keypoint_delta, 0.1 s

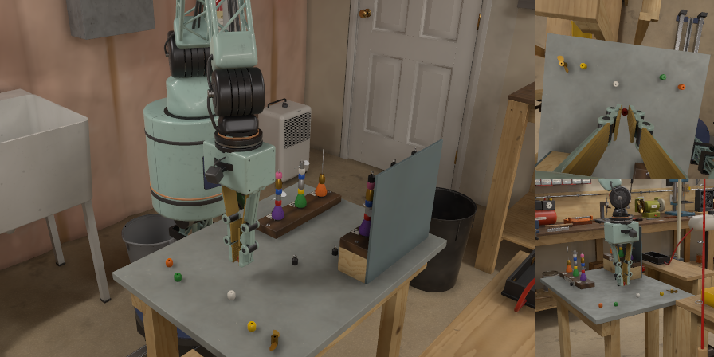R -51 616 941, 0 100 -1, -72 1 69, 15. Camera 682, 0 43 90, 100 -1 0

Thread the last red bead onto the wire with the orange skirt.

R521467535497500505504500499
